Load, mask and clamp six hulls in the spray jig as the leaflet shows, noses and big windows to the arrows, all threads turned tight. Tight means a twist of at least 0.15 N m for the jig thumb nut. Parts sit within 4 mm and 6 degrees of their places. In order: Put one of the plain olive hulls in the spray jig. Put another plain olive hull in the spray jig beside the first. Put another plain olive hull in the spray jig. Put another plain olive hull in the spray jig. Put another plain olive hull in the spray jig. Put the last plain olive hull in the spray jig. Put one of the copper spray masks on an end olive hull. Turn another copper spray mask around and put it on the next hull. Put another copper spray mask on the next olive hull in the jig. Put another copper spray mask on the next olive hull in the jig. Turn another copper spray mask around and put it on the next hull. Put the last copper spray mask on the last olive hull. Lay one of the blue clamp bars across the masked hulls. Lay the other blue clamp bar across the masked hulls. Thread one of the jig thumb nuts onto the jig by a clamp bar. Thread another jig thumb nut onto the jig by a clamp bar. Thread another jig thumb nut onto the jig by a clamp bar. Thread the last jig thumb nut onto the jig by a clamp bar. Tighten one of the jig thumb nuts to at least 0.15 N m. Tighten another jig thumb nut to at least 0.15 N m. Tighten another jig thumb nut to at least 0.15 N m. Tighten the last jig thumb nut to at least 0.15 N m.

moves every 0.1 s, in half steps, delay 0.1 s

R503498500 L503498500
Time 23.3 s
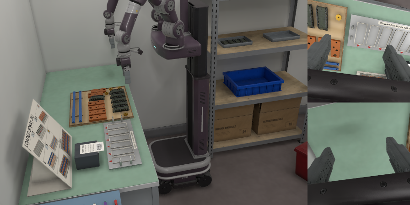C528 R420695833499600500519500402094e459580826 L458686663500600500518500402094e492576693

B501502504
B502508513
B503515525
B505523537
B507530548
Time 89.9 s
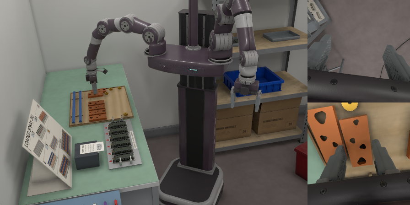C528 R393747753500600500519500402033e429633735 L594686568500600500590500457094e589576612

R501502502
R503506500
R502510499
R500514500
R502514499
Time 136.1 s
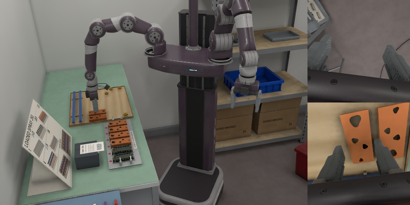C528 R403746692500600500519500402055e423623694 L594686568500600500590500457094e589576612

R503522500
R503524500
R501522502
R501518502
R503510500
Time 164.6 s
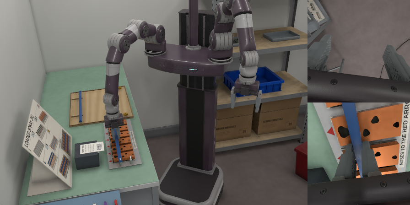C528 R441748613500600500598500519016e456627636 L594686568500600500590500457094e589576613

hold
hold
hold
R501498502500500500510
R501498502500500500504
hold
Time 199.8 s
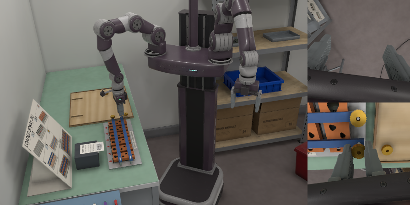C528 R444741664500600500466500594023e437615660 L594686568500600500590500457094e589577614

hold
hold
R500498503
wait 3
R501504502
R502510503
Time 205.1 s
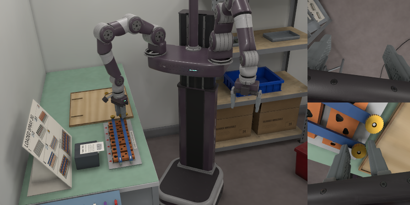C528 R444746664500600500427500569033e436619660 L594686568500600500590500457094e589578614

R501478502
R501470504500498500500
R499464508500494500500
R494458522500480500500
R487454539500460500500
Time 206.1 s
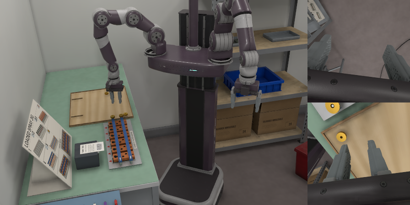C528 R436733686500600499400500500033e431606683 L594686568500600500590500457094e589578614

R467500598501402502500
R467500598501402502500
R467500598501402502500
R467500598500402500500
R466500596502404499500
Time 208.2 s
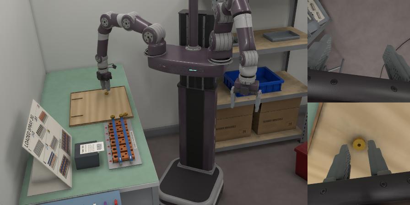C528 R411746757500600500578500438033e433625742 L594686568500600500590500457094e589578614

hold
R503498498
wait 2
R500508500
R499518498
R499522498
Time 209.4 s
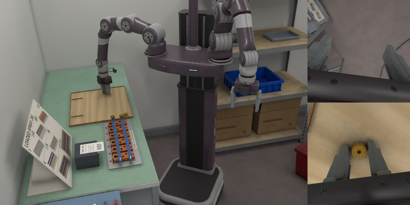C528 R411754756500600500578500438033e433632742 L594686568500600500590500457094e589578614

hold
R503498500500500500482
hold
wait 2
R502496499
R502486499500500500490
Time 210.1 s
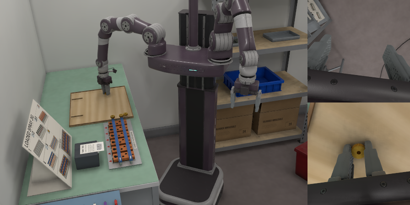C528 R411754757500600500578500438023e433632742 L594686568500600500590500457094e589578614

R500472500
R502466499
R502462499
R502454496500496500500
R505444486500492500500
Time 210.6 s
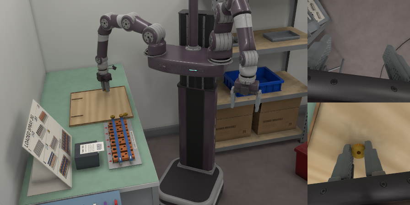C528 R411747757500600500578500438023e433626742 L594686568500600500590500457094e589578614

R510436463500480500500
R514438438497466500500
R520456409497450500500
R525480388499436498500
R526494380500432500500
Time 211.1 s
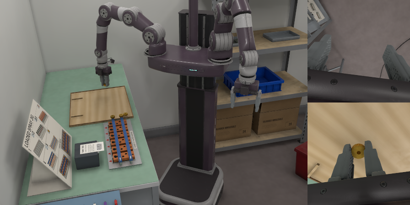C528 R414732743500600500592500460023e434609733 L594686568500600500590500457094e589578614

R528498378498432501500
R528498378497430500500
R528498378499430498500
R528498378499430498500e513500395 Le500498500
R526498380500430500500e530502392 Le500498500
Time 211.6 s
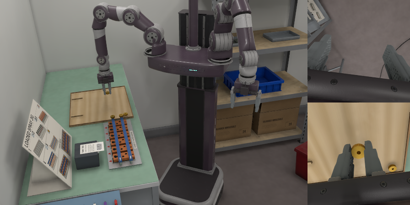C528 R421732709500600500597500525023e429605709 L594686568500600500590500457094e589578614

R529498380500430500500e530502394 Le500498500
R529500380500430500500e523502395 Le502498499
R530502382498430501500e521502396
R530502382498430501500e526504400 Le500498497
R529502380497432500500e528506403
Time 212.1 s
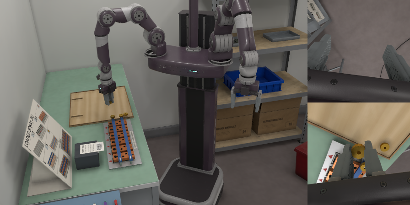C528 R428731676500600501561500580023e439606679 L594686568500600500590500457094e589577614

R529502380499432498500e529508407
R529502380499430498500e541510416 Le500498500
R525500378497430500500
R527500377497430500500
R527498377497430500500
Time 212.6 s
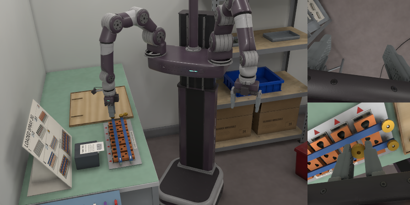C528 R435732642500600501499499600023e450608655 L594686568500600500590500457094e589577613

R525498378497432500500
R523500382499434498500
R521500396499440498500
R518500415497452500500
R512500442497466500500
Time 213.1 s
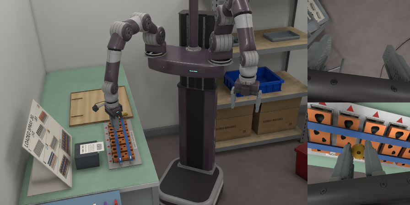C528 R442732610500600501440499580023e461614639 L594686568500600500590500457094e589577614

R507498465497480500500
R504498485497490500500
hold
hold
hold
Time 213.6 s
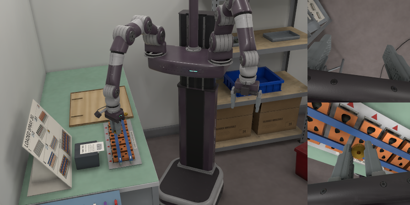C528 R445732601500600500427500568023e463617636 L594686568500600500590500457094e589577614

hold
hold
R497498502
hold
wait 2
B503502500
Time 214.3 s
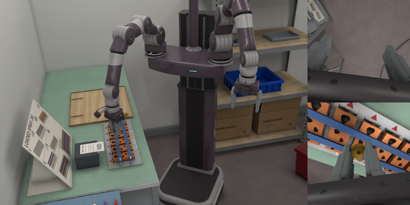C528 R444732601500600500427500568023e463617636 L594686568500600500590500457094e589577614

B513509500
B526517500
R503502493 B536524500
B543529500
B545530500
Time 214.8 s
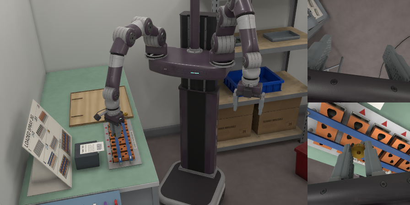C528 R446731590500600499427501568023e465617624 L596685557500600499590499457094e591577601

B542528500
B533523501
B522515501
hold
hold
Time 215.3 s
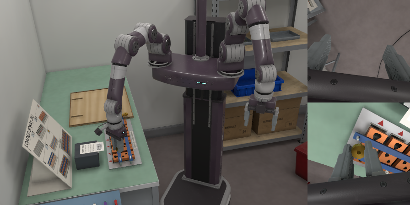C528 R450732564500600500427500568023e469617600 L600687531500600501590500457094e595577578

hold
hold
hold
hold
hold
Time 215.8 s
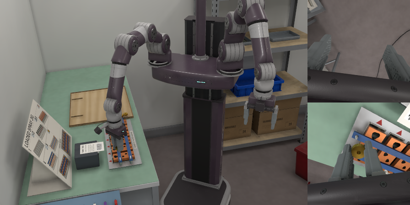C528 R450732565500600500427500568023e469617600 L600686532500600500590500457094e595577578

hold
hold
hold
R501508502
R503518500
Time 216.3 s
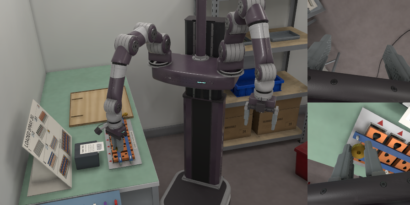C528 R450732565500600500427500568023e469618600 L600686532500600500590500457094e595577578

R503528500
R504534502
R502530503
R500520503
R500510503
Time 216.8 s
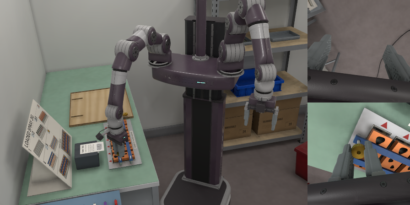C528 R451740565500600500427500568023e468624598 L600686532500600500590500457094e595577578

hold
hold
hold
hold
R500504500
R500510500
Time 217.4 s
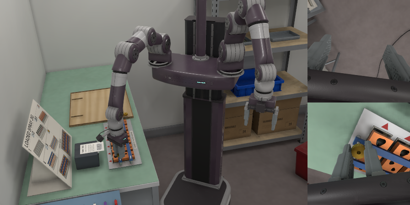C528 R450741565500600500427500568023e468625598 L600686532500600500590500457094e595577578

R500512500
R500512503
R500512503
R501510502
R501504502
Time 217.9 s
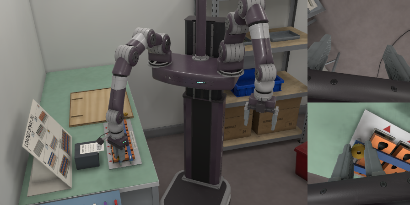C528 R450745565500600500427500568023e468628598 L600686532500600500590500457094e595577578

hold
hold
R500502503500546500500
R500502503500592500500
R500502503500606500500
R500502503500608500500
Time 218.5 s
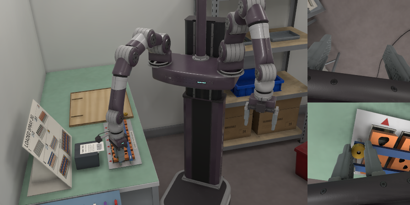C528 R450745565500600500454500589023e468629598 L600686532500600500590500457094e595577578

R501502502500610500500
R501500502500610500500
R501500502500608500500
R500500503500608500500
R500500503500608500500
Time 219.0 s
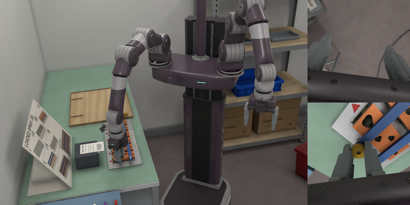C528 R450745565500600500561500579023e468629598 L600686532500600500590500457094e595577578

R500500503500608500500
R501500502500608500500
R500500500500608500500
R500500500500608500500
R498500501500608500500
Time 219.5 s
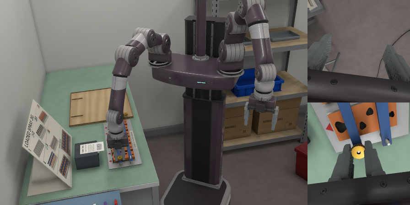C528 R450745565500600500600500498023e468629598 L600686532500600500590500457094e595577578

R498500501500608500500
R498500501498608501500
R498500501498608501500
R500500503500608500500
R500500503500608500500
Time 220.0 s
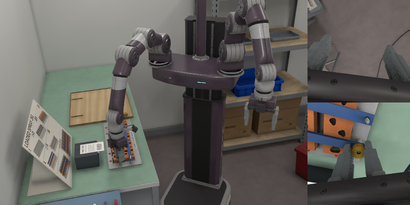C528 R450745565500600500550500413023e468629598 L600686532500600500590500457094e595577578

R500500503500608500500
R500500503500606500500
R500500503500606500500
R500500503500608500500
R500500503500608500500
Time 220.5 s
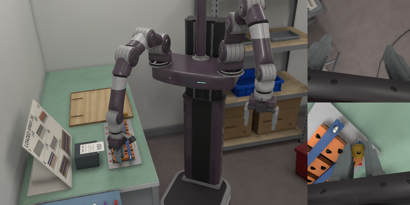C528 R450745565500600500451500413023e468629598 L600686532500600500590500457094e595577578

R500500503500608500500
R500500503500608500500
R500500503500608500500
R500500503500600500500
R500500503500562500500
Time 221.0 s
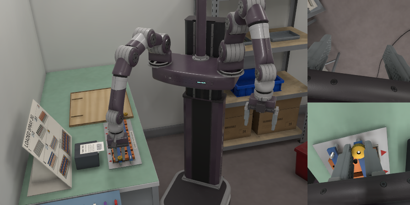C528 R450745565500600499400500507023e468629598 L600686532500600500590500457094e595577578

hold
hold
R500500503500500500500
hold
R500500503500500500510
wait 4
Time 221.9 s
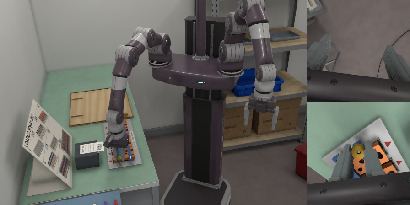C528 R450745565500600499403500525023e468629598 L600686532500600500590500457094e595577578

hold
R500496500
R500486500
R500476500
R500470503
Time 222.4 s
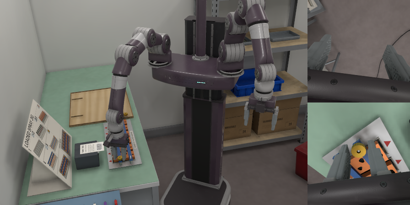C528 R450744565500600499403500525033e468628598 L600686532500600500590500457094e595577578

R500468507500496500500
R500458520500486500500
R500452537502472499500
R500464564502450499500
R500482589500428500500
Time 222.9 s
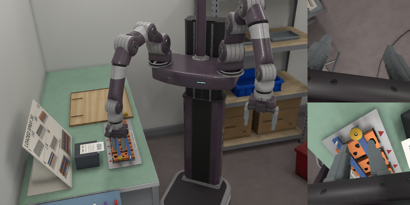C528 R450733573500600499400500502033e468615603 L600686532500600500590500457094e595577578

R500492606500414500500
R498496617502408499500
R498500620502406499500
R500500619500406500500
R500498616500406500500
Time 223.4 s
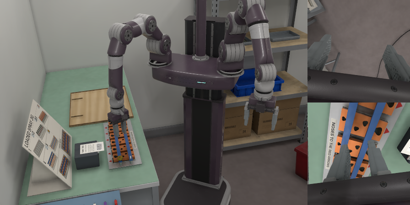C528 R450732601500600499427499432033e462608613 L600686532500600500590500457094e595577578

R502500615503408500500
R503500616502408499500e456494562 Le500502500
R500500616500404497500e454496573
R497498616500404500500e463498589
R498498617501404502500e468500595
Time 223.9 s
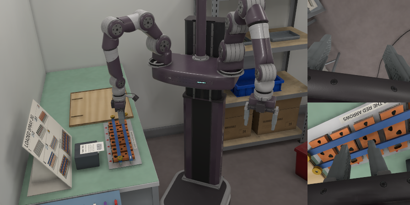C528 R449732632501600499508499400033e451605631 L600686532500600500590500457094e595577578

R500500619501404502500e471502603
R501500618501406502500e478504612
R500500616501406502500e488502617
R499500614503406500500e498502617
R499508604503414500500e502510605
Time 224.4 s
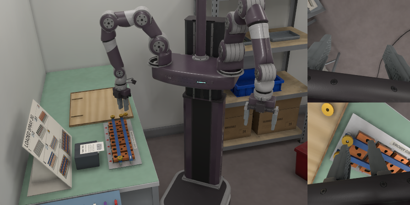C528 R449732665500600498584499446033e444606662 L600686532500600500590500457094e595577578

R498520590503426500500
R499542563503448500500
R499558536501470502500
R500552517501486502500
R499536506
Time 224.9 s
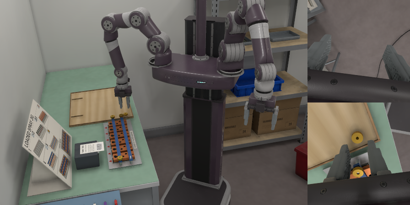C528 R449743683501600499600499495033e443617685 L600686532500600500590500457094e595577578

R498518501
hold
hold
hold
hold
hold
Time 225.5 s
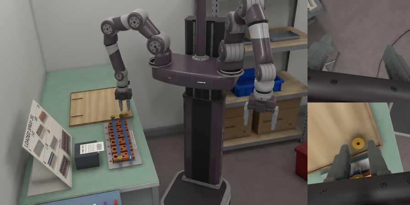C528 R448746683500600500600500494033e442619685 L600686532500600500590500457094e595577578

R503498500
hold
R502500499
hold
hold
R498508501
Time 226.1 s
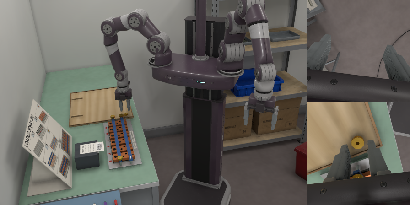C528 R448746683500600500600500494033e442619685 L600686532500600500590500457094e595577578

R498518501
R498524501
R501528502
R503524500
R500518500
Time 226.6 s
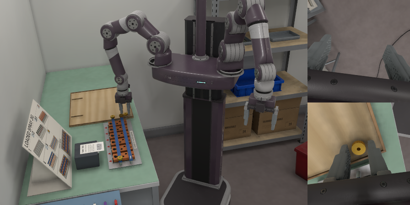C528 R448752683500600499600500494033e441625686 L600686532500600500590500457094e595577578

R500510500
hold
R503500500
hold
hold
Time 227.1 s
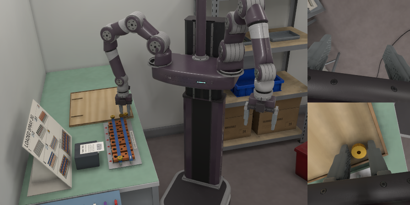C528 R448754683500600500600500494033e440628686 L600686532500600500590500457094e595577578

hold
R500498500500500500483
hold
hold
hold
R501492502
